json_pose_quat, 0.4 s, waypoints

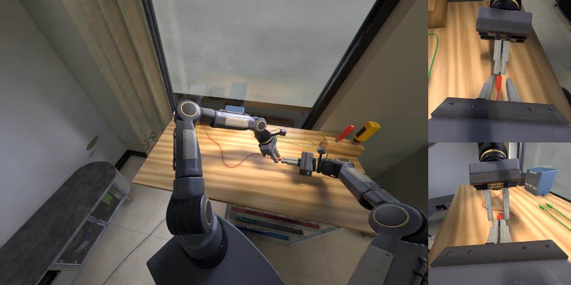R 568 118 103, -32 88 -34, 94 34 0, 3. L 556 149 104, 22 -61 -76, -94 -34 0, 29. Base. Camera 28 59 702, 46 49 -75, 73 -69 0
{"right": {"position": [0.568, 0.118, 0.103], "rotation": [0.470, -0.472, -0.670, -0.329], "gripper": 0.003}, "left": {"position": [0.556, 0.149, 0.104], "rotation": [0.198, 0.769, -0.537, 0.284], "gripper": 0.029}, "base": [0.000, 0.000, 0.000]}

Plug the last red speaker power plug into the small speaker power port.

{"right": {"rotation": [0.525, -0.590, -0.568, -0.232], "gripper": 0.000}, "left": {"position": [0.555, 0.150, 0.104], "rotation": [0.204, 0.766, -0.535, 0.291]}}
